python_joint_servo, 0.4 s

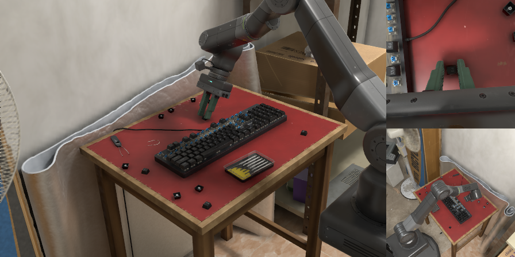R joints 6 56 60 31 68 76, 679 -12 20, 4 48 -88, 100 -8 1, 22. Torso joints 323. Base. Camera -246 918 710, 63 -60 -49, -71 -71 -5
arm.servo_j([0.104, 0.973, 1.040, 0.547, 1.191, 1.318])
arm.gripper.move(0.022)
torso.move(0.323)
base.move(0.000, 0.000, 0.000)

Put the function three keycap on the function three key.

arm.servo_j([0.104, 0.967, 1.040, 0.546, 1.196, 1.321])
arm.gripper.move(0.013)
